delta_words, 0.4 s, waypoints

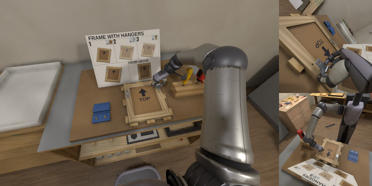R 109 508 445, 0 100 0, -98 0 -20, 7, tips 15 25 91, 15 51 92, 6 37 54, -8 36 48. Base. Head -12 52. Camera 578, 0 79 62, 100 0 0

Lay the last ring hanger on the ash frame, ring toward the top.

R right 1 down 25 near 3 ccw 1 close 7t500504498i501495497m500500500r500500500 B500500500
